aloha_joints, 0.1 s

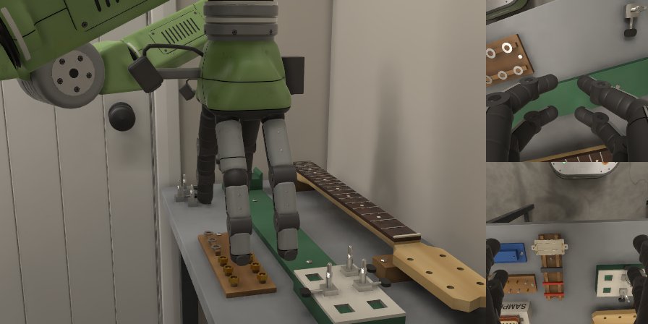R joints -16 -51 94 73 115 154 40, 371 -114 1055, 0 0 -100, 0 100 0, 126, tips 18 -74 147, 18 74 147, -18 74 147, -18 -74 147. L joints 26 -1 45 68 125 144 -10, 480 383 976, 2 -1 -100, 31 95 -1, 18, tips 19 17 147, 18 -17 147, -18 -17 146, -18 16 146. Torso joints 829. Base. Camera 258 -579 1222, 23 94 -24, 97 -24 0
[0.445, -0.020, 0.781, 1.183, 2.174, 2.505, -0.171, 0.14, 0.019, 0.017, 0.147, 0.018, -0.017, 0.147, -0.018, -0.017, 0.146, -0.018, 0.016, 0.146, -0.277, -0.890, 1.634, 1.265, 2.001, 2.691, 0.707, 1.00, 0.018, -0.074, 0.147, 0.018, 0.074, 0.147, -0.018, 0.074, 0.147, -0.018, -0.074, 0.147, 0.829, 0.000, 0.000, 0.000]

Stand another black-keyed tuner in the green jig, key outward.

[0.577, 0.006, 0.805, 1.107, 2.197, 2.462, -0.432, 0.14, 0.019, 0.018, 0.147, 0.018, -0.017, 0.147, -0.018, -0.017, 0.146, -0.018, 0.016, 0.146, -0.278, -0.889, 1.634, 1.264, 2.000, 2.691, 0.707, 1.00, 0.018, -0.074, 0.147, 0.018, 0.074, 0.147, -0.018, 0.074, 0.147, -0.018, -0.074, 0.147, 0.829, 0.000, 0.000, 0.000]
